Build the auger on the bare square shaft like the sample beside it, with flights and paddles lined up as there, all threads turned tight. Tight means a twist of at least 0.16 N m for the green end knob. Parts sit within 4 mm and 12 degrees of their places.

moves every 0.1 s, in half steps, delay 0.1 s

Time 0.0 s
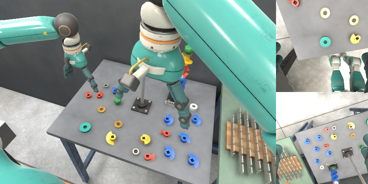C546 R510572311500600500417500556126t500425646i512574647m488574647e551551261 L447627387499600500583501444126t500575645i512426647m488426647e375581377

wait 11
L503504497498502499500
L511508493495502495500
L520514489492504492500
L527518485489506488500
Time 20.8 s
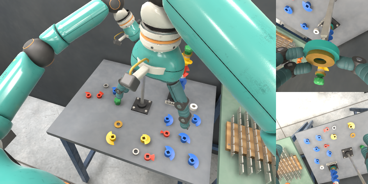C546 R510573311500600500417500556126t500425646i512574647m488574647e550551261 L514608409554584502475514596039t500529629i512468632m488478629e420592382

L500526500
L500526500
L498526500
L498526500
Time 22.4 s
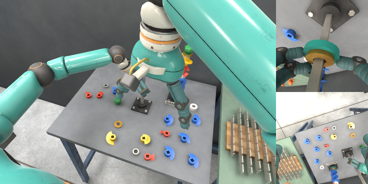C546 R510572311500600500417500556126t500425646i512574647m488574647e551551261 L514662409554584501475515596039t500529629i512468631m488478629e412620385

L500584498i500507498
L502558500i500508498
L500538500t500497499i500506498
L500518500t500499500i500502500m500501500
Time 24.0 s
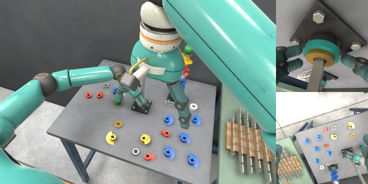C546 R510573311500600500417500556126t500425646i512574647m488574647e551551261 L514682409554584501474515596058t500538636i512463638m488462638e412630383

hold
L495490497
L486480495
L475468492
L462462487
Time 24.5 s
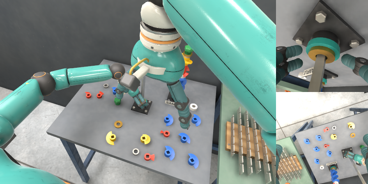C546 R510573311500600500417500556126t500425646i512574647m488574647e551551261 L513679408554584502474515596059t500539637i512463638m488462638e411629384

L443456479
L429456473t500498498i500504494m500505494
L435466471t500488493i500512493m500512493
L455478470i500512494m500512494e448478499
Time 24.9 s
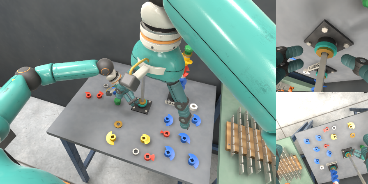C546 R510572311500600500417500556126t500425646i512574647m488574647e551551261 L500670404554584502474514596054t500537635i512466635m488466635e397624385

L480494454498500500500i500509497m500509497
L499502432498498500500
L512512410498496500500t500498500m500502500
L522514399t500508504
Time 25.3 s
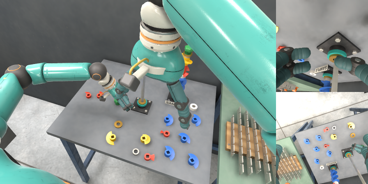C546 R510573311500600500417500556126t500425646i512574647m488574647e551551261 L496669392554584502473515595033t500527629i512476630m488476630e390622385

L529516396498496499500t500498500
L529516396498494499500
L527518396
L525520397500496500500
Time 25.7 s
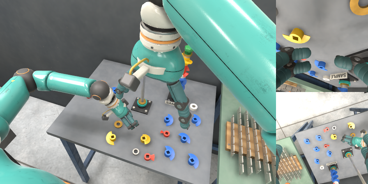C546 R510573311500600500417500556126t500425646i512574647m488574647e551551261 L502672369555584502470517594032t500526630i512477630m488477631e395626385

L524524399498496500500
L522526408498496500500
L515526428
L508520450500498498500
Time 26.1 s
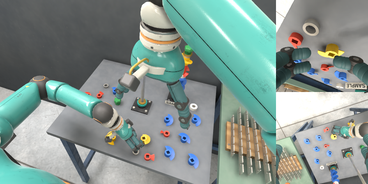C546 R510573311500600500417500556126t500425646i512574647m488574647e551551261 L506678348554584503468517593031t500525630i512477630m488477631e407634383

L504510474
hold
hold
hold
L498514499499500502500
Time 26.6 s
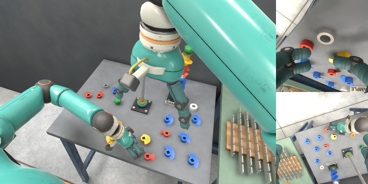C546 R510572311500600500417500556126t500425646i512574647m488574647e551551261 L507680343555583503467518593031t500525630i512477630m488477631e411637381

L497528497
L497534497
L498532499
L498526500
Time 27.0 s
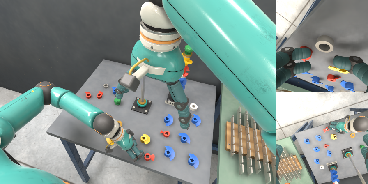C546 R510573311500600500417500556126t500425646i512574647m488574647e551551261 L506685343554584503467518593031t500525630i512477630m488477631e411641380

L500518500
L500510500
hold
Lt500497500i500504500m500504500
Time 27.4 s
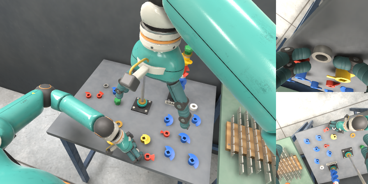C546 R510572311500600500417500556126t500425646i512574647m488574647e551551261 L506688343554584503467518593030t500524629i512477630m488477631e410642380

Lt500496500i500505500m500505500
Lm500505500
Lt500497501i500505500m500505500
Lm500504500
Lt500502500i500501500m500500499
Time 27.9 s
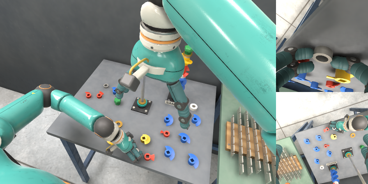C546 R510573311500600500417500556126t500425646i512574647m488574647e551551261 L506688343554584503467518593022t500521629i512481631m488482631e410642379

Lt500500499i500502499m500500499
Lt500498498i500503498m500502499
L500502500t500497498m500502499
Lt500496499i500504499m500503499
Lt500498500i500503500m500501500
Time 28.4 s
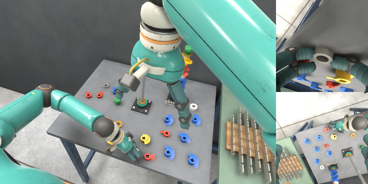C546 R510573311500600500417500556126t500425646i512574647m488574647e551551261 L506688343554584503467518593019t500520628i512482630m488485629e410642379

Li500502500
Li500503500
L500500500t500497499i500504499m500501500
L500492500
L500482500t500496499m500502500
L502472500t500498499i500503499m500500501
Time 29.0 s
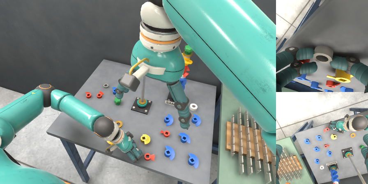C546 R510573311500600500417500556126t500425646i512574647m488574647e551551261 L506687343554584503467518593019t500520629i512482631m488486629e410642380

L500464502t500499500m500499501
L502454508e505466511
L502444514m500499500
L504428522t500497499i500504499m500501500
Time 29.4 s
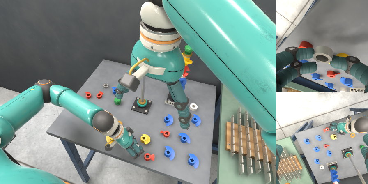C546 R510572311500600500417500556126t500425646i512574647m488574647e551551261 L507679344554584503467518593019t500520629i512482631m488486630e411637381

L504414530
L504404538
L504400540
L505398542500500502500
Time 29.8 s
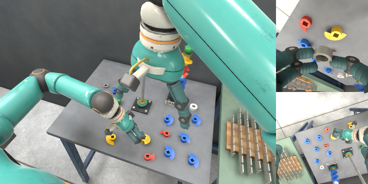C546 R510572311500600500417500556126t500425646i512574647m488574647e551551261 L507660351554584503467518593018t500520629i512482631m488487630e411626384

L505398544
L506398546
L506400548
L507402550
